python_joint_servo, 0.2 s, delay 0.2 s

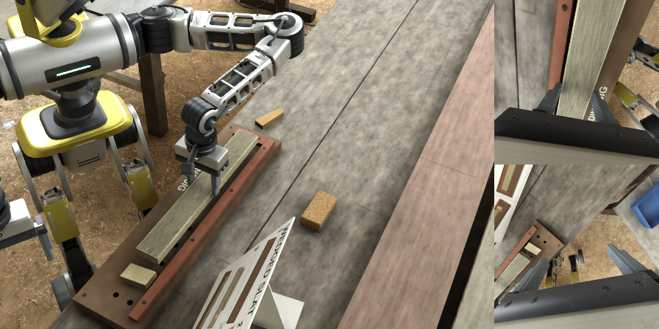R joints 113 41 -99 80 -74 99 -141, 504 -238 1057, 0 0 -100, 0 -100 0, 110. L joints 98 55 -107 128 87 -79 15, 337 188 881, 0 -1 -100, -85 -53 0, 56. Torso joints 371. Base. Camera 1164 -173 1848, -61 35 -71, 49 87 1
right.servo_j([1.972, 0.709, -1.728, 1.390, -1.292, 1.729, -2.462])
right.gripper.move(0.110)
left.servo_j([1.710, 0.953, -1.864, 2.240, 1.525, -1.375, 0.268])
left.gripper.move(0.056)
torso.move(0.371)
base.move(0.000, 0.000, 0.000)

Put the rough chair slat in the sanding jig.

right.servo_j([1.971, 0.710, -1.728, 1.392, -1.292, 1.728, -2.462])
left.servo_j([1.675, 0.951, -1.880, 2.234, 1.481, -1.351, 0.271])
left.gripper.move(0.046)
